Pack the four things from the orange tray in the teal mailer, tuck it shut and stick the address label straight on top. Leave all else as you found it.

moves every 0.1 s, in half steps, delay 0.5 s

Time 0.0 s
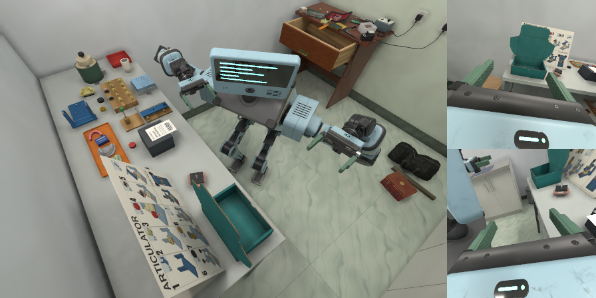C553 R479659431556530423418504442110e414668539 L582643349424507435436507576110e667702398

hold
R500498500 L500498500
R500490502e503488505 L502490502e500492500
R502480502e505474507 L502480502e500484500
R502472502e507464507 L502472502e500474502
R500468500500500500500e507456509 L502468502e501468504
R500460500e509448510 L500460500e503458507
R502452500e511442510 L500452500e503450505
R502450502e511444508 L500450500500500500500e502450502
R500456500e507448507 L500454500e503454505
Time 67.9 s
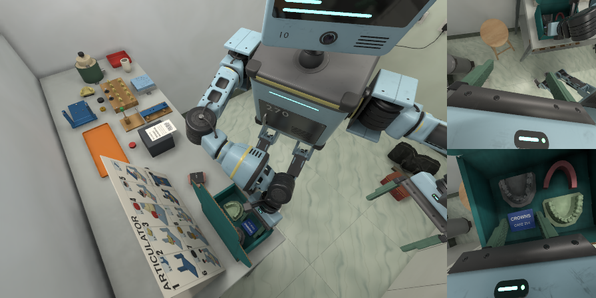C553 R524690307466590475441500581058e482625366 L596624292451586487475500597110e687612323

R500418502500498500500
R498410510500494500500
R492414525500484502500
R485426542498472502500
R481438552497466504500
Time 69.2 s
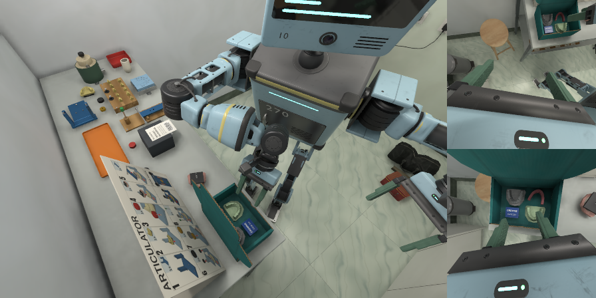C553 R519655323475588460416501554058e462604379 L596624292451586487475500597110e687612323

R499496504500496500500
hold
hold
hold
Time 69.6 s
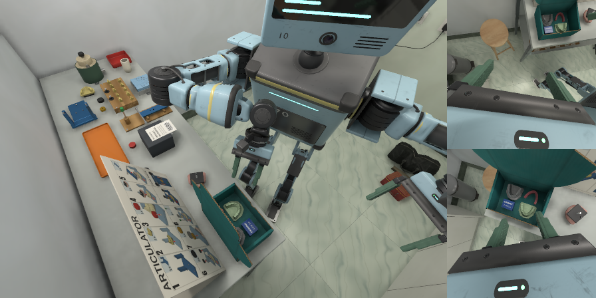C553 R516647332482587453407500536058e455601386 L596624292451586487475500597110e687612323

B499502497
B497507492
B496513487
B495518482
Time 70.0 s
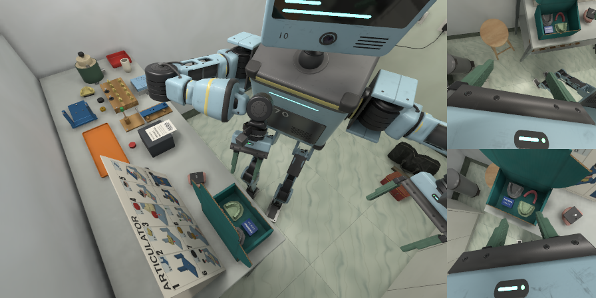C553 R516645334484587453405500532058e453600389 L596624292451586487475500597110e687612323

R502500498 B494523476
B493527472
B492530469
B491532467
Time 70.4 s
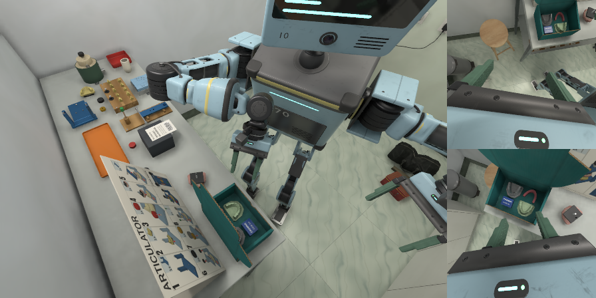C553 R516645335484587453406500533058e454600390 L595624292451586488477500597110e687612321

B491535464
B491536462
B490536462
B490536463
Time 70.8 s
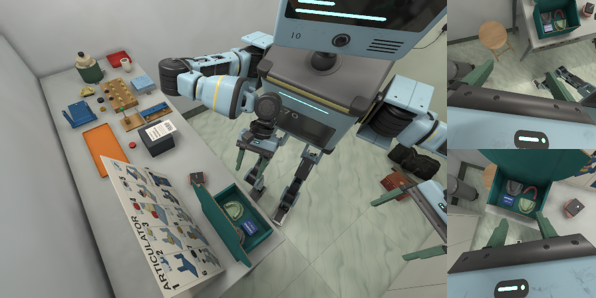C553 R520645336480587454408500540058e462600395 L596624287450586492484500599110e690612311

B491535464
B492533466
B492530469
B493527472
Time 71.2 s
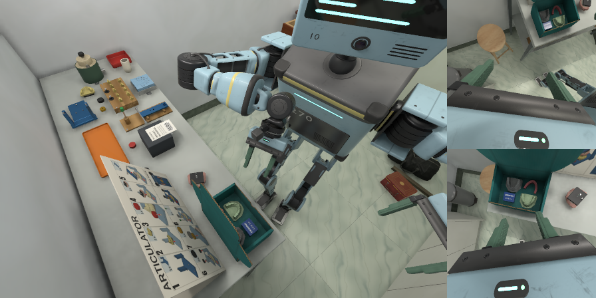C553 R527645339474587457414500551058e478600405 L596624280450586498497500600110e692612291

B494522477
B495518481
B496513486
B497508491
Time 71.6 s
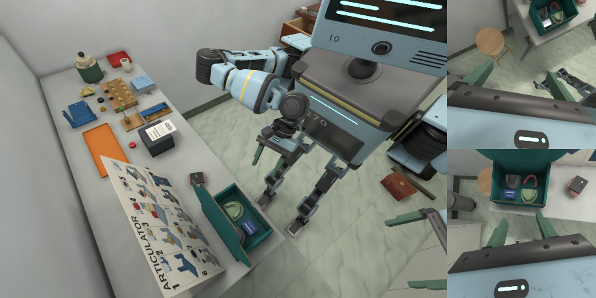C553 R533645340470587460419500559058e488600410 L596624275450586503506500600110e692612278

hold
hold
hold
hold
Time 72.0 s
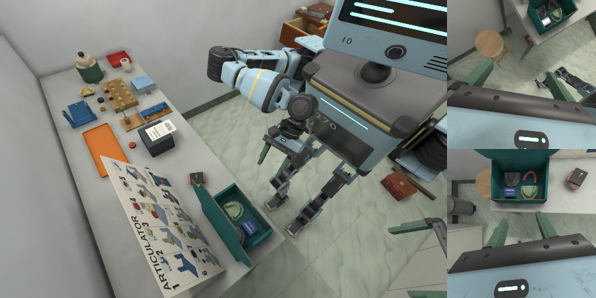C553 R537645340468587462424500565058e499600414 L595624271450586506513500599110e691612266

hold
hold
hold
R496500499500498500495 L496500499500502500460
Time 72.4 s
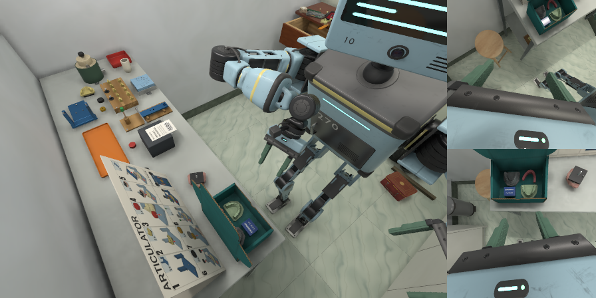C553 R537645340467587462424500565058e500600415 L595624271450586507514500599110e691612265

R480498499500488500500 L478504498500506500460
R462496496502478500495 L458510497500512498460
R444494495502470500500 L440512496498518498460
R436494495502464500495 L430514494498522498463
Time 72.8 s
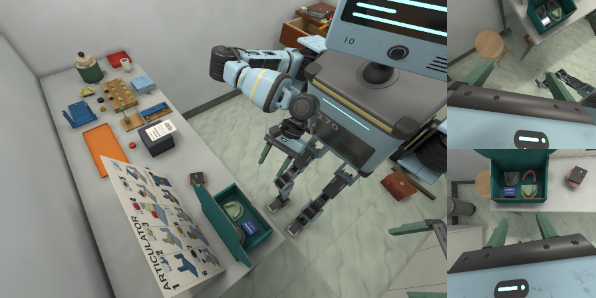C553 R537645340467587462424500565058e500600415 L595624271450586507514500599110e691612265

R432494495502460498500 L424516493498524498500
R432492495502458498495 L420516493498526498500
R430492494502458500500 L418516492498528498500
R430492496502458502500 L418516492498526498500
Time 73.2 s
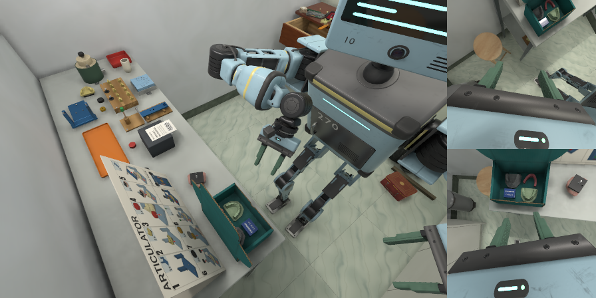C553 R532645340472587459417499556048e498601419 L589625271451587510521500598068e686612262

R430492496502458500500 L418518490498526500500e410502495
R430492496502458500500 L418516492498526500500e415496500
R430492496502456500500 L418516492498526498500e412496506
R430494496502458500500 L418516492498526498500e405500512
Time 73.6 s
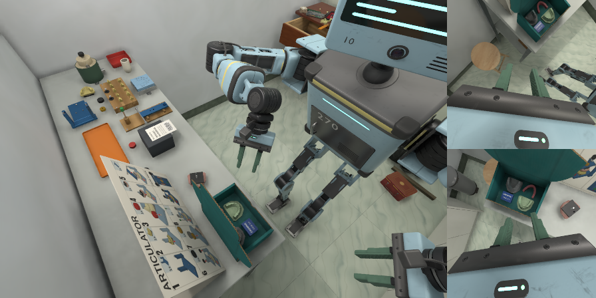C553 R515643339487588454403499525038e495606435 L570629269456588519542501591038e663616256

R430494496502458500500 L418516492498526500500
R432492497502458502500 L418518490498526500500
R431492499502456502500 L420520491498526498500
R431496499502458500500 L426522496498522498500
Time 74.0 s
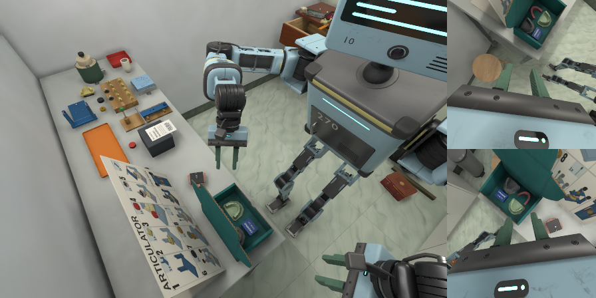C553 R501641338500589454400499498038e495609438 L554633268462589526557501582038e648616256

R438508494502462500500 L439532502498516500500
R453522488502468502500 L454540507498512500500
R479536482502480502500 L472540510
R499542482500490502500 L484534512
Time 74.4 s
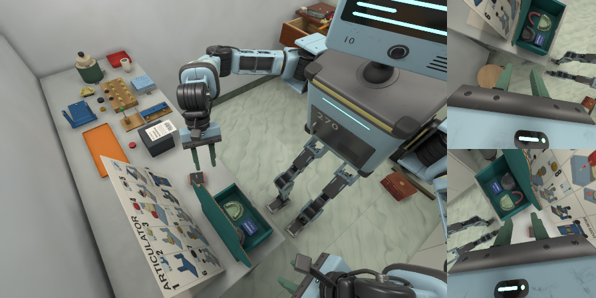C553 R485640338515589457406500466038e495610434 L536636267469589533573500569038e626615260

R504528490 L495520507
R500508498 L499506504
hold
L500500500
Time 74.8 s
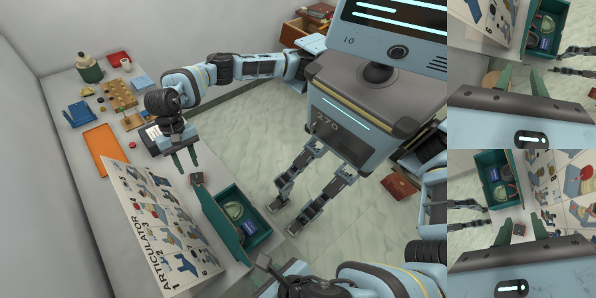C553 R474642336526590464418500443038e497610422 L523644268475590536581499559038e610615268

R500504498 L498504500
R505518493 L495518507
R510532488502500498497 L489532514500502500497
R511540484 L487540518
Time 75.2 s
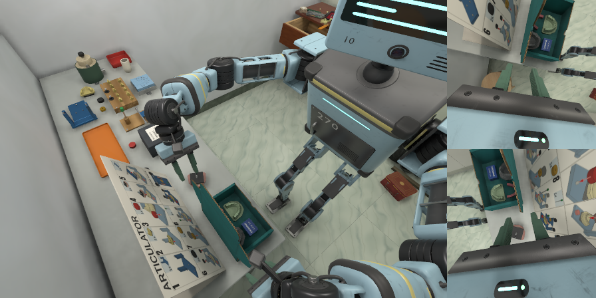C553 R474647334526590464420500440038e497613419 L522647269474590535580500559038e609617269

R511540482 L487538516500500500497
R511536486 L489534514500500500500
R508526489 L492528513500500500497
R503514494
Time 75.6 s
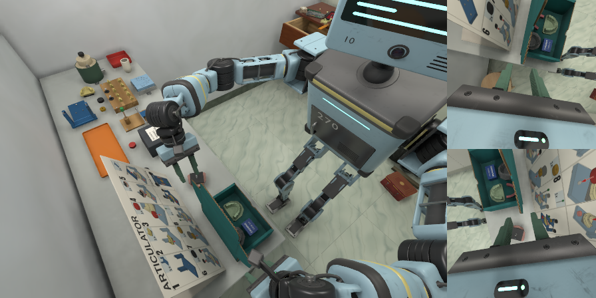C553 R475650334526590465420500440038e497613419 L521650270474590535580500559037e609618269

R500504498500500500497 L500504502500500500497
hold
R500500500500500500497 L500500500500500500497
L500500498
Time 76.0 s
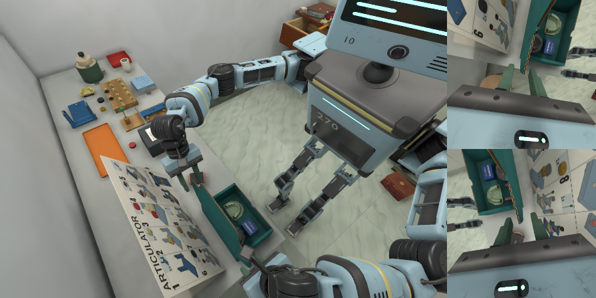C553 R477658330527590465420501440036e498617417 L519658274475590536581499559029e607622270

R500500500500500500497 L500500500500500500497
hold
R500500500500500500497 L500500500500500500497
hold
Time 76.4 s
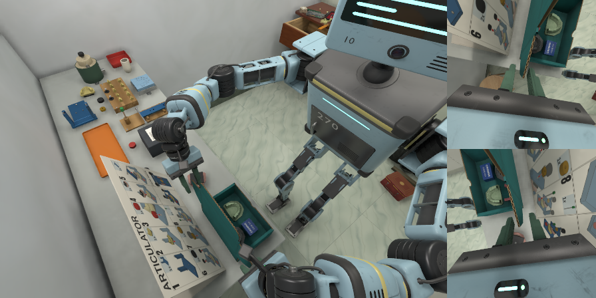C553 R477659330527590465420501440029e498618416 L519659274474590536581500559023e607623270

R500500500500500500497 L500500500500500500497
hold
R500500500500500500497 L500500500500500500497
hold
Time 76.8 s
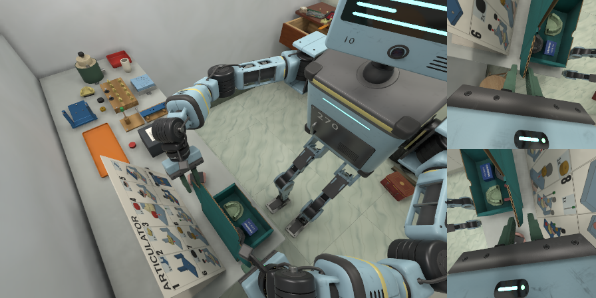C553 R477659329527590465420501440023e498618416 L519659274474590536581500559017e607623270

R500500500500500500497 L500500500500500500497
hold
R500500500500500500497 L500500500500500500497
hold
